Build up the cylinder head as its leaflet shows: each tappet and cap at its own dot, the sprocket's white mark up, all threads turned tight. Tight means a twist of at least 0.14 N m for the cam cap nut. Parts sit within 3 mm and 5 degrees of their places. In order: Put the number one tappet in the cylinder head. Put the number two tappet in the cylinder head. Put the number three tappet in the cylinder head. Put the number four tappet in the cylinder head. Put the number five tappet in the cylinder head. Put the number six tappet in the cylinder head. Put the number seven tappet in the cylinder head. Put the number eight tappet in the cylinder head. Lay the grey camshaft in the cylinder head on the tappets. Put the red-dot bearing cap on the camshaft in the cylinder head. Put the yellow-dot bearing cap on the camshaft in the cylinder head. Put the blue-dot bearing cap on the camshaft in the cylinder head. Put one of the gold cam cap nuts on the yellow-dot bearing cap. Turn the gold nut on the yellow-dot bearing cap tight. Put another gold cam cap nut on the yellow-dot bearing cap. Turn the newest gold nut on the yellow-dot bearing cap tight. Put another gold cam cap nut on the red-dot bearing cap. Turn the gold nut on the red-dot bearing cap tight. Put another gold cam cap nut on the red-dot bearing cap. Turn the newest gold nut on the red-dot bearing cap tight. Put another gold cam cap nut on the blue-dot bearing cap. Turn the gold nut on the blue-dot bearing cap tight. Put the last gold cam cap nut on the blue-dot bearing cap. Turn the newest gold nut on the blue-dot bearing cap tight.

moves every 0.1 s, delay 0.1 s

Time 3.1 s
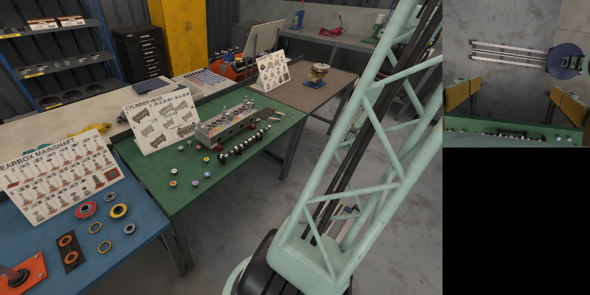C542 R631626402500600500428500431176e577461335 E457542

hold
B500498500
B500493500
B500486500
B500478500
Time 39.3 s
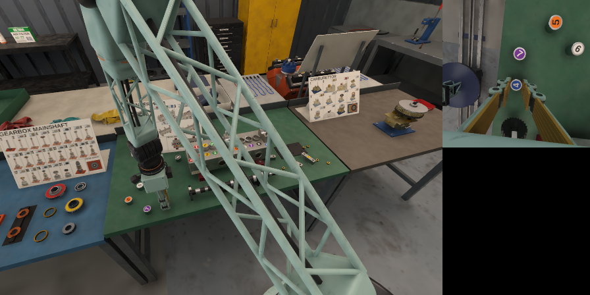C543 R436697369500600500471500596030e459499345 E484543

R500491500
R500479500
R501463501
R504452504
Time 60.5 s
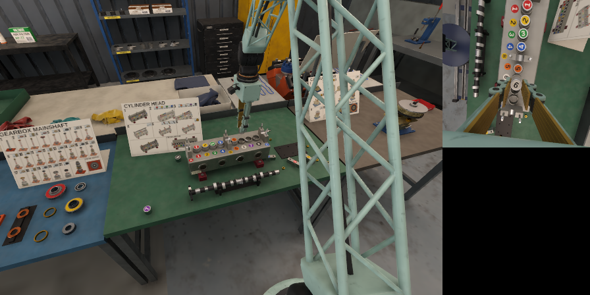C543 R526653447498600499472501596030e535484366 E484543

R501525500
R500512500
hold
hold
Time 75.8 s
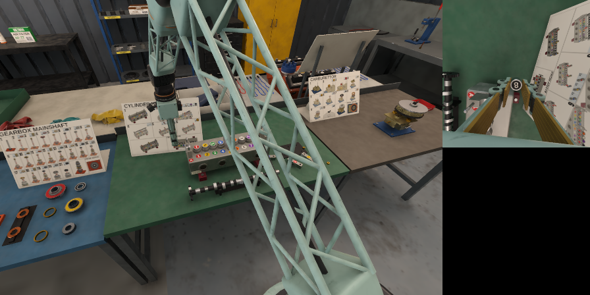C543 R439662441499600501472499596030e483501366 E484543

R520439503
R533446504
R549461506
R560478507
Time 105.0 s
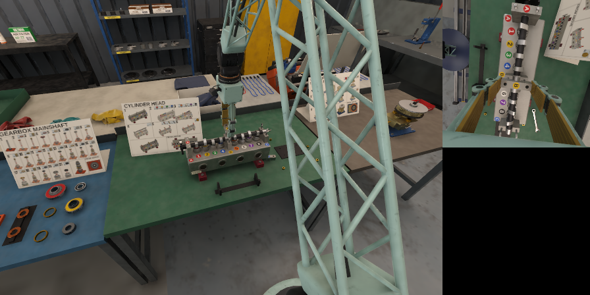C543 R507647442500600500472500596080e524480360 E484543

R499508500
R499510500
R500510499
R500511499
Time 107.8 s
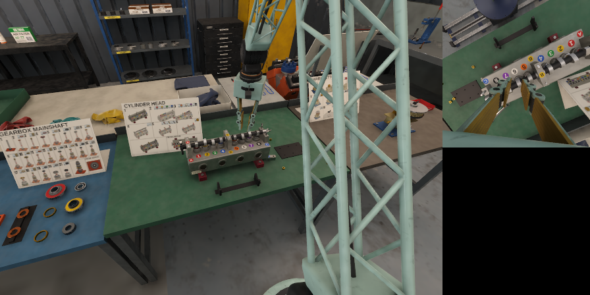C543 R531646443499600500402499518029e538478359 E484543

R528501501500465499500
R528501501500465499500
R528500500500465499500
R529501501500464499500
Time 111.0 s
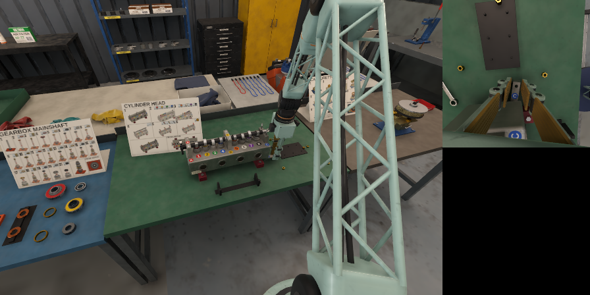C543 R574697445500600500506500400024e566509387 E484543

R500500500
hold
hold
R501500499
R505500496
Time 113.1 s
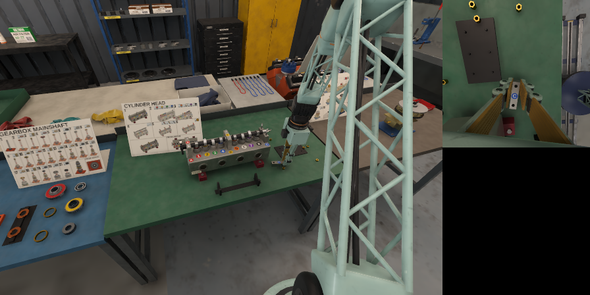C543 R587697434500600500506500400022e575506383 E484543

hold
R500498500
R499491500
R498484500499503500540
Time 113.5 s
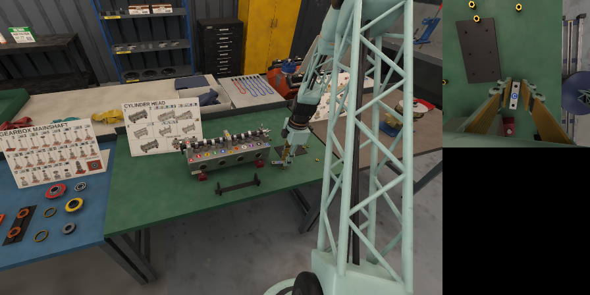C543 R587696434500600500506500400030e575506383 E484543

R496485500499515500540
R495493500500527500540
R494499500500534500540
R493499500500538500529
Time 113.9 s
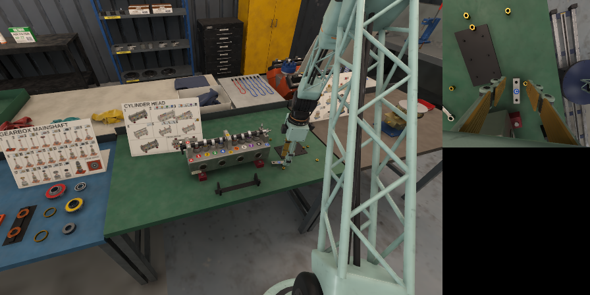C543 R585691434500600500484500401067e574502380 E484543

R493498500500539500500
R493498499500539500500
R493499499500538500500
R493499500500538501500
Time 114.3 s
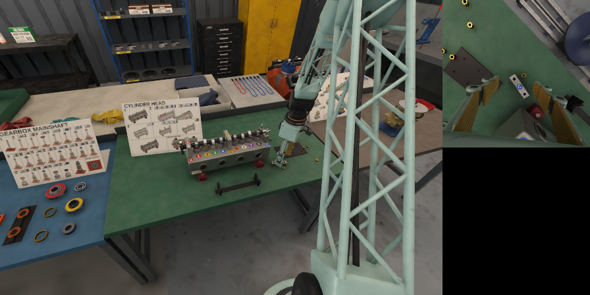C543 R582691433500600500427501431096e571501380 E484543

R493499500500538501500
R493498500499537500500
R494499500499529500500
R497499500500520500500
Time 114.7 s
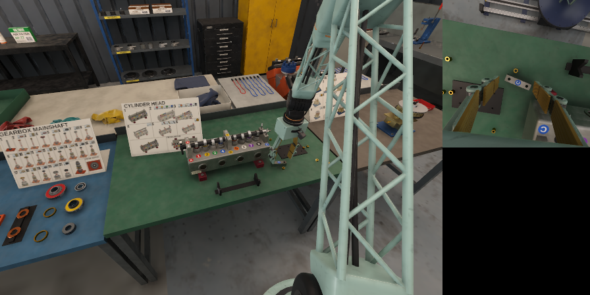C543 R579690433500600500403500475096e569501380 E484543

R500495500
R502488500500500500500
R505487500500487500500
R507490500500473501460
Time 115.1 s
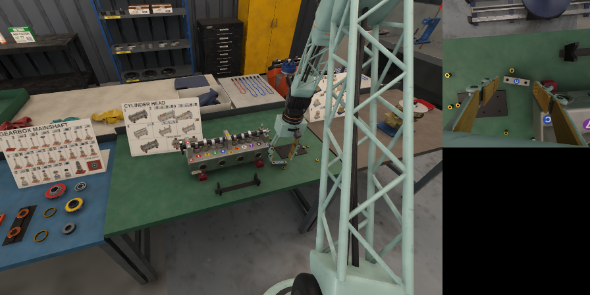C543 R579687433501600500401501489096e569498378 E484543

R508496500500465501460
R510498501500462500460
R510500501500460500460
R510502501500460500460
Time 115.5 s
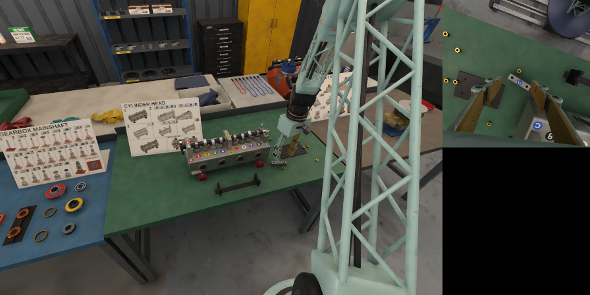C543 R582685433500600500415500447076e571497377 E484543

R509506501500461499468
R507509501500461499500
R504510500500462500500
R503509500500464500500
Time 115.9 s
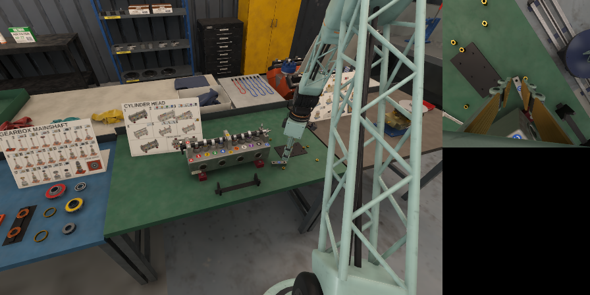C543 R586687434500600500460500408029e574499378 E484543

R501507500500471500500
R500505500500481499500
R500503499501490499500
R500501500501496500500
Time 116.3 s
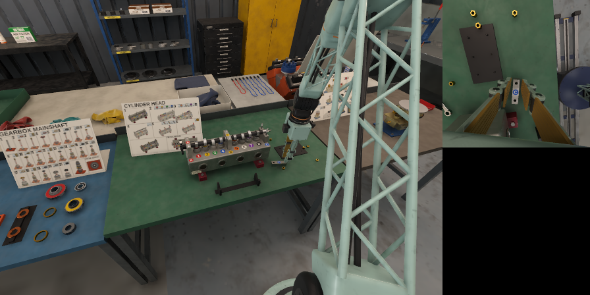C543 R587690434500600500504500400029e574502380 E484543

R500500500
hold
hold
R500504500
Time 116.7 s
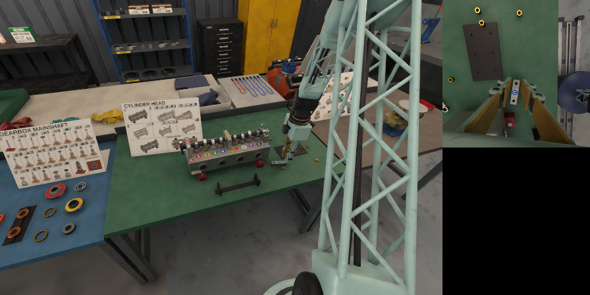C543 R587691434500600500506500400029e574502380 E484543

R500510499
R500513499
R500513500
R500509500
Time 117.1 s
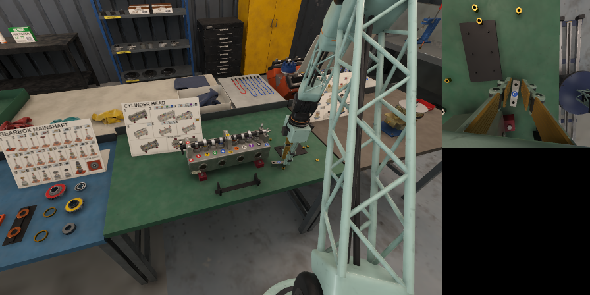C543 R587695433500600500506500400029e575505382 E484543

R500505500500500500482
hold
hold
hold
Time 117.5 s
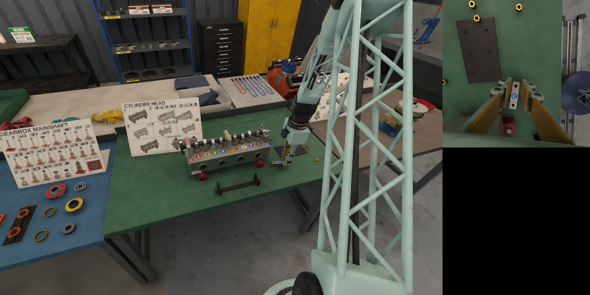C543 R587697434500600500506500400020e575506383 E484543

hold
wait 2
R501500500
R503500500
R503500500
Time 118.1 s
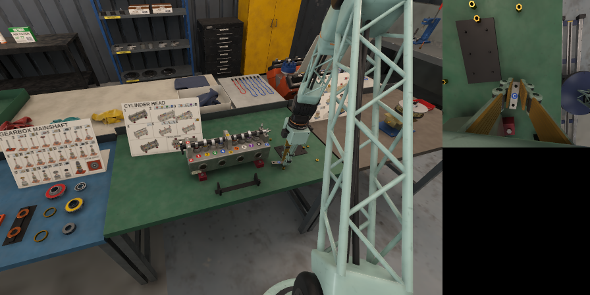C543 R587697434500600500506500400019e576506383 E484543

R502500500
hold
hold
R500500500500500500510
hold
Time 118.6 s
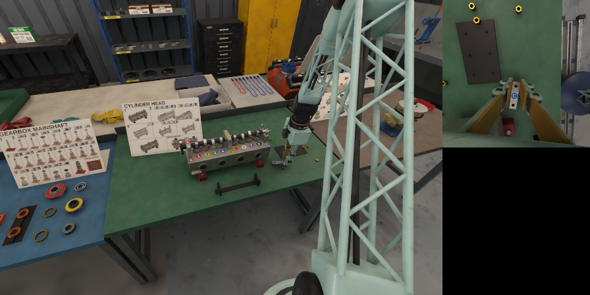C543 R588697434500600500506500400019e576506383 E484543

hold
hold
R500500500500500500540
R499494500500500500540
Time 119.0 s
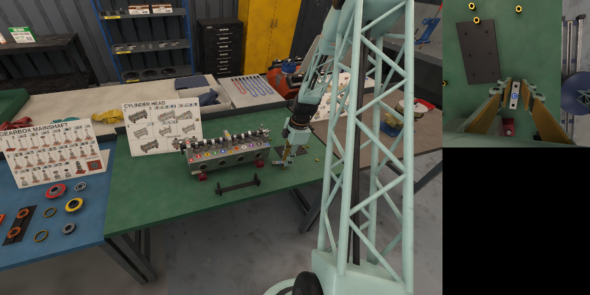C543 R588697434500600500506500400030e576506383 E484543

R498485500500501500540
R497484500500511500540
R495491500500524500529
R494498500499533500500
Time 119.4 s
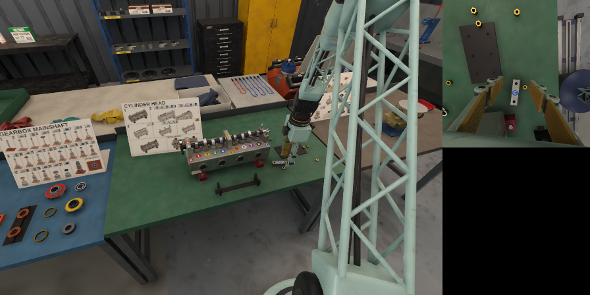C543 R587692434500600500499500400082e575503381 E484543

R493498500499537500500
R493498500500539500500
R493499499500539500500
R493499499500539500500
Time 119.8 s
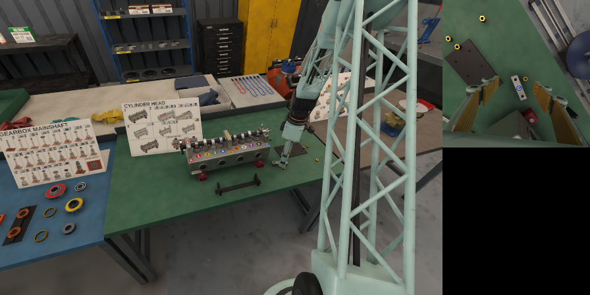C543 R584691433500600500448500414096e573502380 E484543

R493499500500539500500
R493499500500538500500
R493499500500537500500
R494499500500532501500
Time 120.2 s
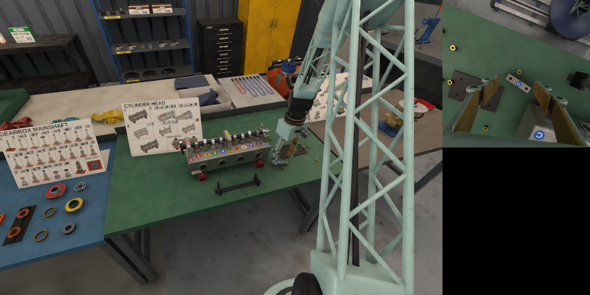C543 R581690433500600500409500458096e570501380 E484543

R496499500500523501500
R498499500500514500500
R499499500500506500500
hold
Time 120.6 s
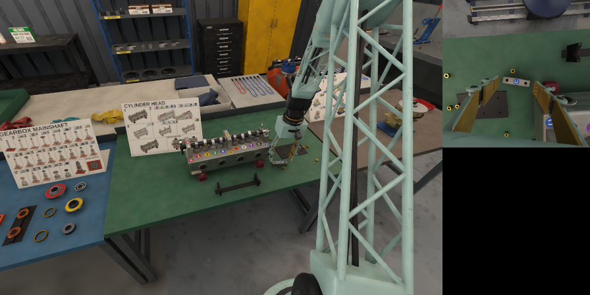C543 R579690433500600500400500495096e569501380 E484543

hold
hold
R500509500
R500517500
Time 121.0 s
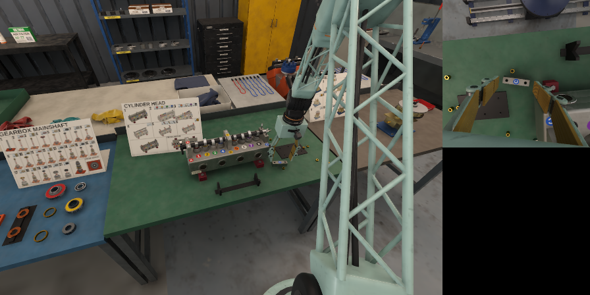C543 R579690433500600500400500495096e569501381 E484543

R500521500
R500517499500500500474
R500510500
hold
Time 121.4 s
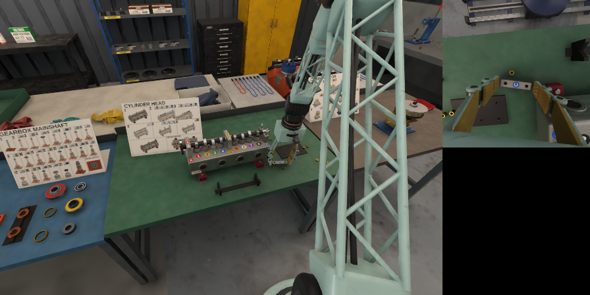C543 R579697433500600499400500495096e570506384 E484543

R500500500
hold
hold
R500498500
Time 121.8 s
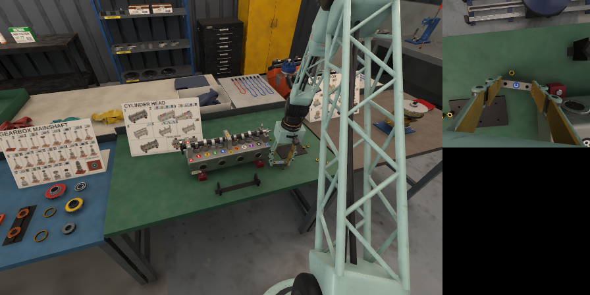C543 R579698433500600500400500495081e570507384 E484543

R500489500
R500476500
R500458500
R500445500500498500500
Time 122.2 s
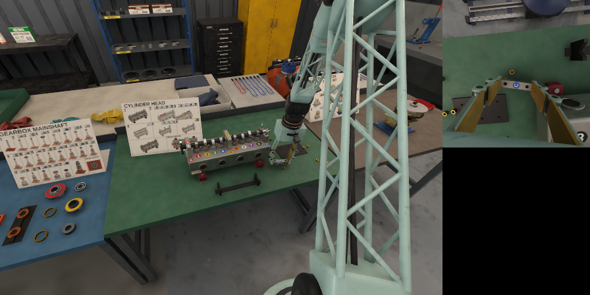C543 R579691433500600500400500495080e569499379 E484543

R499441500499492500500
R499443501499483500500
R497449503498472500500
R495454505498463500500
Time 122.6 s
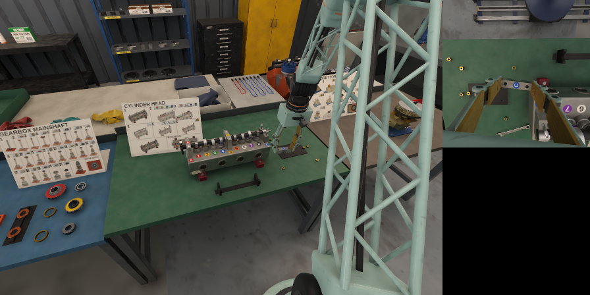C543 R579670433500600501402501482080e567487368 E484543

R492458510499459500500
R488461513499458500500
R482466518499458500500
R476474523499458500500
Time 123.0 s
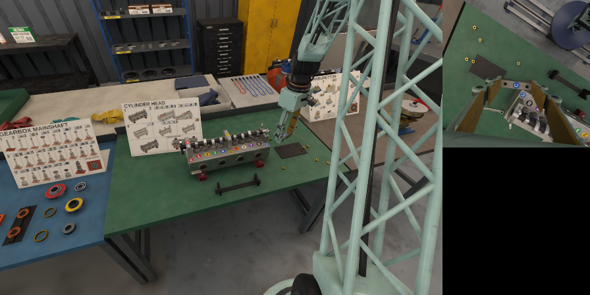C543 R576651437500600501428501430080e563478359 E484543

R473485527499459500500
R470494529500459501500
R470504530501460501500
R473508526501463501500
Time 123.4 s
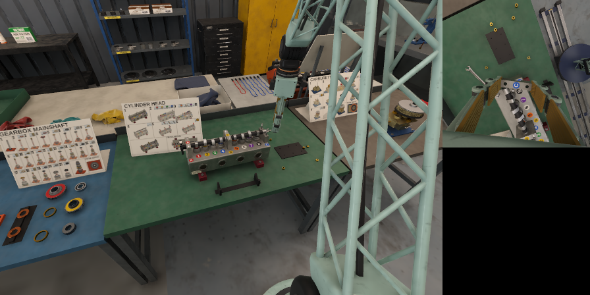C543 R564643448501600499483499401080e556480361 E484543

R481511519501472501500
R489510511502482501500
R496507505502491501500
R499502501
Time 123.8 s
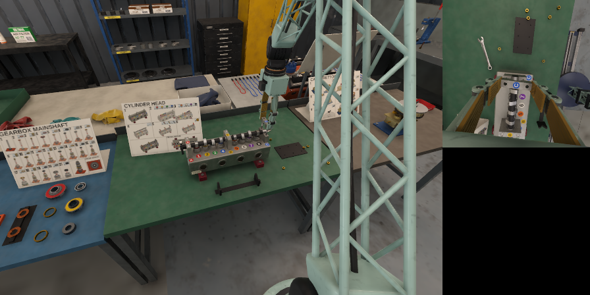C543 R556647456501600499526499403080e551485368 E484543

hold
hold
R500504500
R500508500
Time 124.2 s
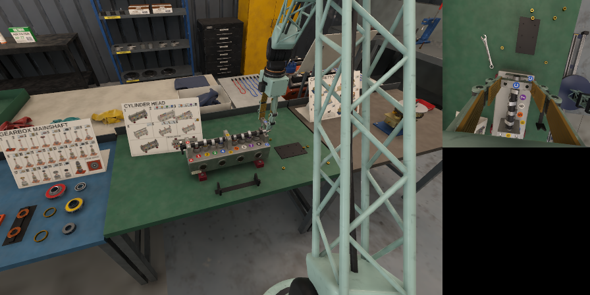C543 R555648456500600500528500404080e551485368 E484543

R500510500
R500510499
R500512500
R500514500
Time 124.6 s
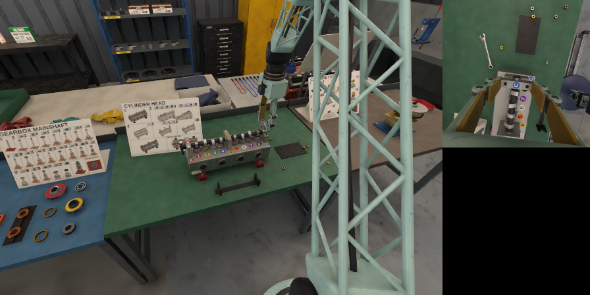C543 R556651456500600500528500404080e551487370 E484543

R500514500
R500512500
R500507500
hold
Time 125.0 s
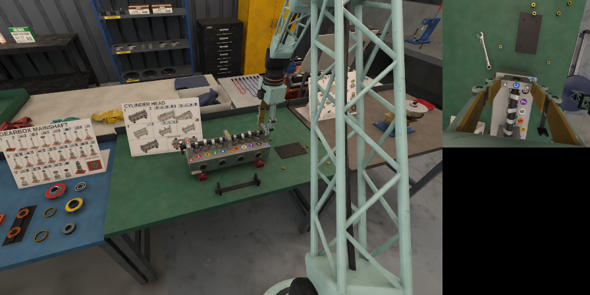C543 R556658456500600500528500404080e552490372 E484543

hold
hold
R500501500500500500513
hold
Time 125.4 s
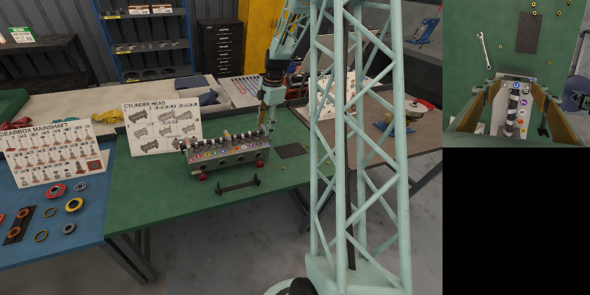C543 R555658456500600500528500404080e551490373 E484543

hold
hold
R500495500
R500487500
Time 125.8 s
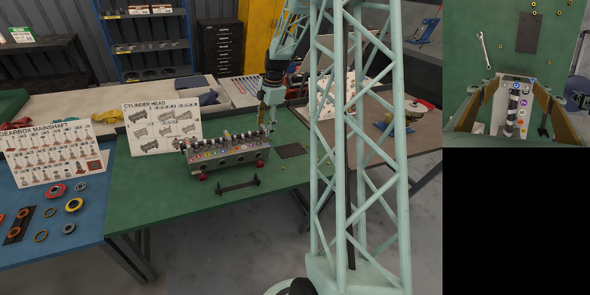C543 R555658456500600500528500404094e551490372 E484543

R504476495500501500460
R512467487500502500460
R523471475500503501460
R533484465500504501460
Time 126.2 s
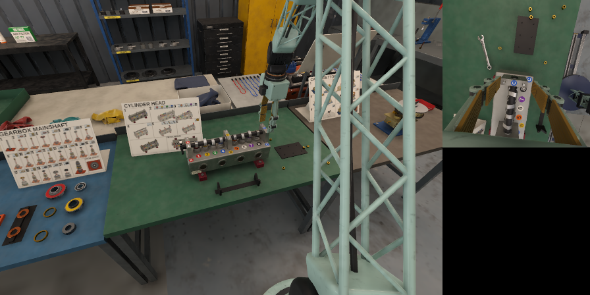C543 R559647453501600501526500404074e554481363 E484543

R537505460499505500460
R536523461498505500472
R530538468498505500500
R524549474498505499500
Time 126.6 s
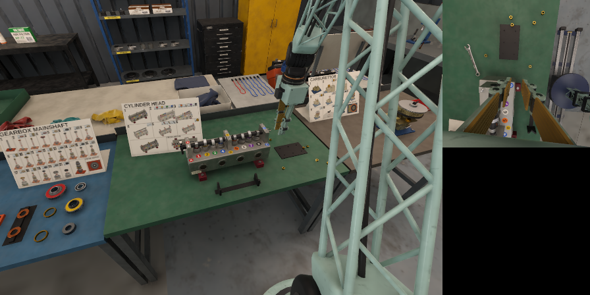C543 R574651437499600501520501402024e564479359 E484543

R518554480499505499500
R514557484499505499500
R511555488500505499500
R508551490500504499500
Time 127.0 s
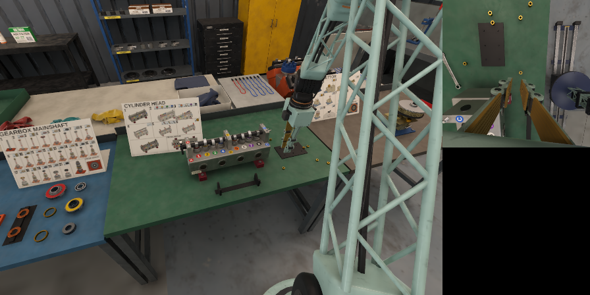C543 R581674428499600500512500401024e570490370 E484543

R506541493500503499500
R503529496501502499500
R501516498501502499500
hold
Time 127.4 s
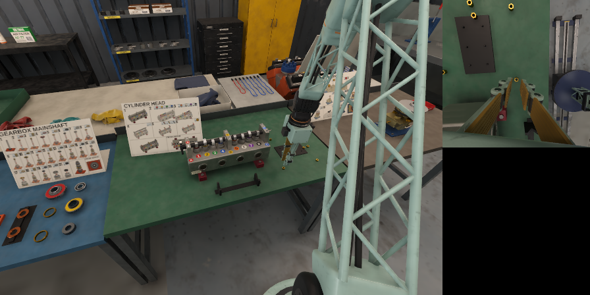C543 R583690426499600500508500400024e573499378 E484543

hold
hold
hold
R500506501
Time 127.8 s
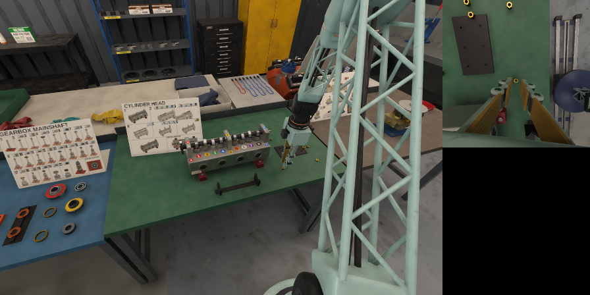C543 R584691426500600500507500400024e573499378 E484543

R500512500
R500516501
R500515500
R500514500
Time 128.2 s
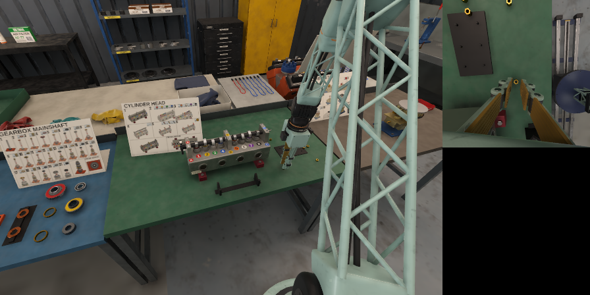C543 R584696426500600500507500400024e574503381 E484543

R500513500
R500508500
R500504500500501500476
hold
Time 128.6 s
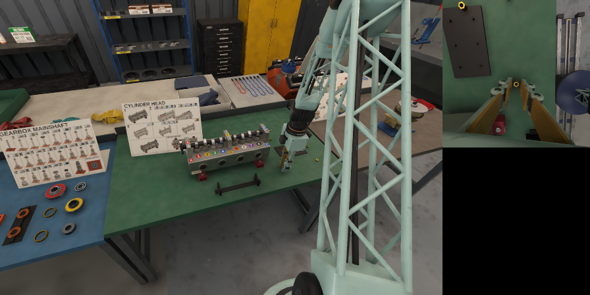C543 R584700426500600500507500400024e574506383 E484543

hold
hold
hold
hold
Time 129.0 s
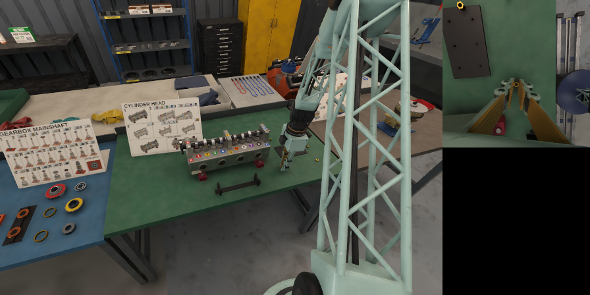C543 R584701426500600500506500400012e574506383 E484543

R500499500
R500490500500498500500
R499479500500496500500
R494463500500491500500
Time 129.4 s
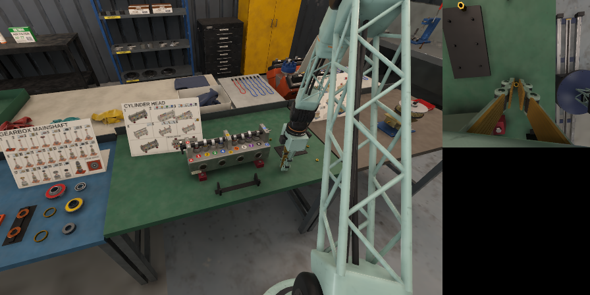C543 R583698426500600500508500400012e574503381 E484543

R486453501500485500500
R472450502499480500500
R460453504499479500500
R453457505498478500500
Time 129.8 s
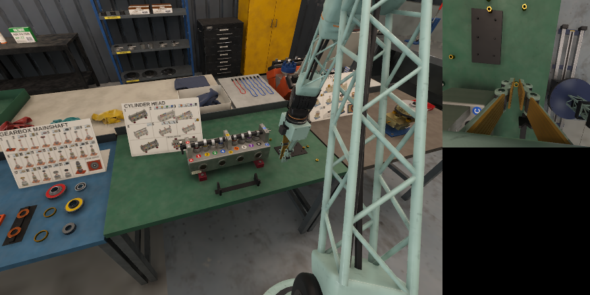C543 R575678427500600501531501405012e563488369 E484543

R451458504499478500500
R449460505499478501500
R447461504499478502500
R445465505499478502500
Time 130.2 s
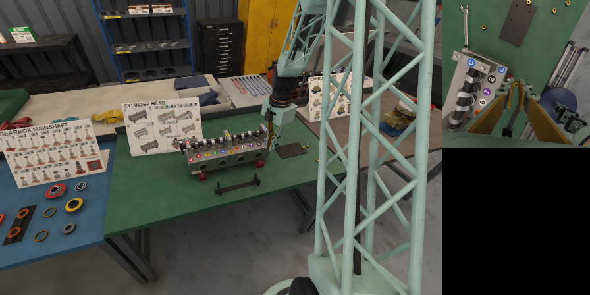C543 R557662428502600501557500418012e552480362 E484543

R443470506499479502500
R440477505499479501500
R438484506499478502500
R439493505499479502500
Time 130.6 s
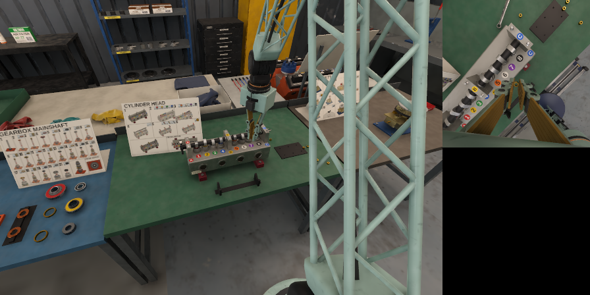C543 R530648431502600501582499443012e534474354 E484543

R445501505499481502500
R460508503499486502500
R476510502500491502500
R489507502
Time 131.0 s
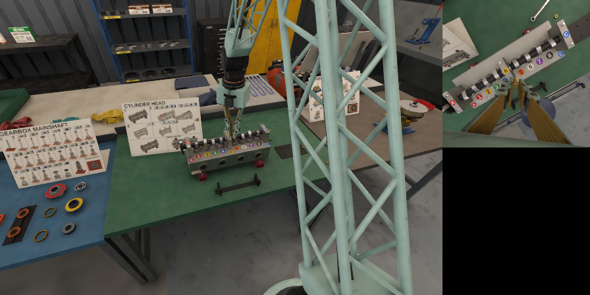C543 R510649432502600500594498465012e524477356 E484543

hold
hold
hold
R501501502
